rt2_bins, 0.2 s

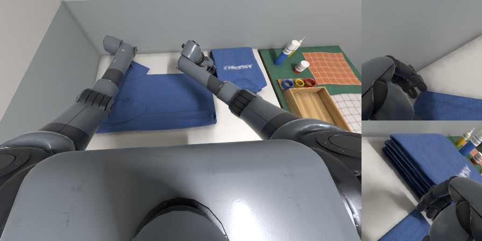R 656 -177 37, 0 -3 -100, 34 -94 2, 59, tips 17 9 124, 27 84 125, 6 85 125, -16 84 121. L 767 286 37, 1 0 -100, -98 -20 -1, 56, tips 16 -10 124, 27 -83 125, 6 -83 125, -16 -84 121. Base. Head -3 69. Camera 106 -3 630, 36 -2 -93, -6 -100 0

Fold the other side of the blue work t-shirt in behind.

0 128 128 124 128 128 128 98 128 128 128 128 128 128 128 128 128 128 128 128 129 129 124 128 128 128 106 128 128 128 128 128 128 128 128 128 128 128 128 128 128 128 128 128
